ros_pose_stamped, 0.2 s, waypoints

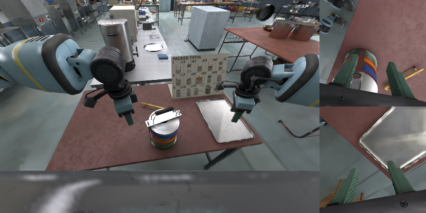R 420 -331 206, -6 -16 -98, 94 -35 0, 52. L 380 121 248, 1 0 -100, 92 38 1, 52. Base. Head 0 49. Camera 133 0 586, 66 0 -75, 0 -100 0
right_pose: {position: {x: 0.4197, y: -0.3312, z: 0.2064}, orientation: {x: 0.818, y: 0.568, z: -0.072, w: 0.051}}
right_gripper: {position: 0.0516}
left_pose: {position: {x: 0.3803, y: 0.1212, z: 0.2480}, orientation: {x: 0.555, y: 0.832, z: 0.001, w: 0.004}}
left_gripper: {position: 0.0520}
base: {forward: 0.0000, left: 0.0000, turn_left: 0.000}
head: {pan: 0.000, tilt: 0.849}

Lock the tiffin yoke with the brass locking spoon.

right_pose: {position: {x: 0.4371, y: -0.3057, z: 0.1917}, orientation: {x: 0.897, y: 0.429, z: -0.098, w: 0.046}}
left_pose: {position: {x: 0.3819, y: 0.1856, z: 0.2456}, orientation: {x: 0.555, y: 0.832, z: 0.002, w: 0.001}}
base: {forward: 0.0001, left: 0.0000, turn_left: 0.000}
head: {pan: 0.000, tilt: 0.848}
